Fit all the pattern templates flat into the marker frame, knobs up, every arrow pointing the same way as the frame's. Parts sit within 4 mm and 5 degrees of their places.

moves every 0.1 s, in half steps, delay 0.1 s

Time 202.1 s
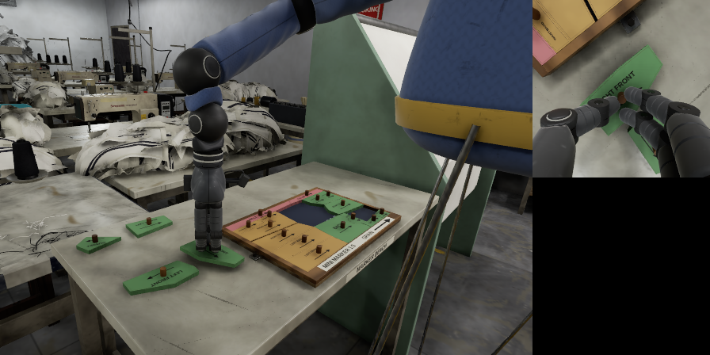C519 R473591410499600500517500402001t500487676i515513678m485508677e520462495

R502466496e498474504
R500478496
hold
R500500496500500498500
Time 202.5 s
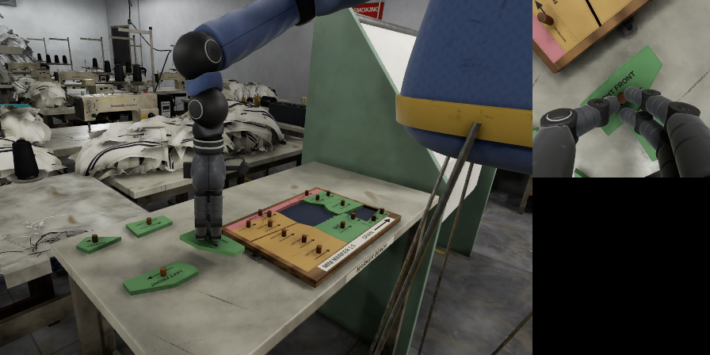C519 R473586409499600500517500402001t500487676i515513678m485508677e520456496

hold
hold
R506484504500496500500
R513472511500490500500
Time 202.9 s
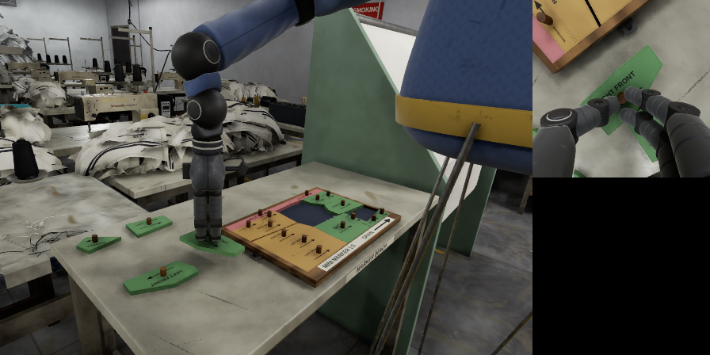C519 R473586409500600500518500402001t500487676i515513678m485508677e520457496

R526472526500480500500
R539478541500470500500
R545486551500466500500
R549494551500464498500e549476544
